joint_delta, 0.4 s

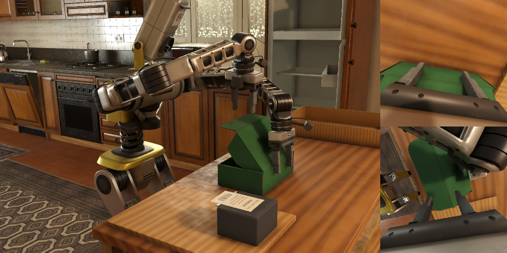R joints 109 16 -83 72 -71 103 -24, 474 -37 1114, -5 11 -99, 99 -10 -6, 55. L joints 98 0 -114 45 -67 71 41, 594 14 920, 11 -8 -99, -1 -100 8, 90. Torso joints 386. Base. Camera 1086 -1204 1405, -56 79 -26, 82 57 -3

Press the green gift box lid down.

R523456476513446497483500 L500500500501500500500500 B500500500
